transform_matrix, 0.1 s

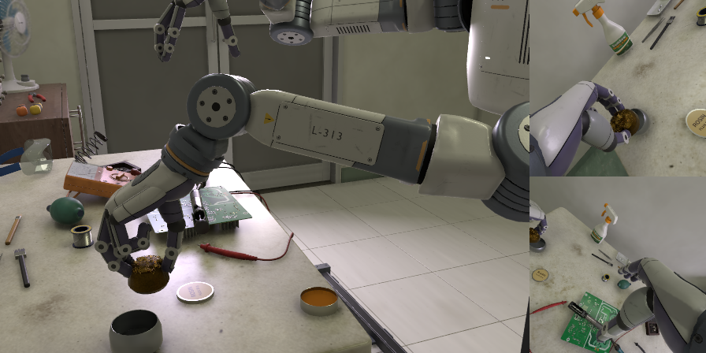R 589 -209 1062, 0 0 -100, 100 0 0, 96, tips 15 -12 123, 21 106 124, 4 106 125, -13 107 122, -28 104 102. L 736 71 840, 0 -1 -100, -95 32 0, 33, tips 15 -22 125, 24 -70 126, 6 -70 125, -10 -41 63, -22 -39 56. Camera 799 686 1147, -32 -89 -31, -94 34 -2
right matrix: 0.000 1.000 0.000 0.589 1.000 0.000 -0.001 -0.209 -0.001 0.000 -1.000 1.062; gripper: 0.096; thumb: 0.015 -0.012 0.123; index: 0.021 0.106 0.124; middle: 0.004 0.106 0.125; ring: -0.013 0.107 0.122; little: -0.028 0.104 0.102
left matrix: -0.315 -0.949 0.002 0.736 -0.949 0.315 -0.007 0.071 0.006 -0.004 -1.000 0.840; gripper: 0.033; thumb: 0.015 -0.022 0.125; index: 0.024 -0.070 0.126; middle: 0.006 -0.070 0.125; ring: -0.010 -0.041 0.063; little: -0.022 -0.039 0.056

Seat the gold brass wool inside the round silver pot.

right matrix: 0.000 1.000 0.000 0.589 1.000 0.000 0.000 -0.209 0.000 0.000 -1.000 1.063
left matrix: -0.303 -0.953 0.016 0.756 -0.953 0.304 -0.002 0.068 -0.003 -0.015 -1.000 0.840; gripper: 0.029; thumb: 0.015 -0.025 0.124; index: 0.023 -0.068 0.125; middle: 0.006 -0.069 0.125; little: -0.021 -0.040 0.057
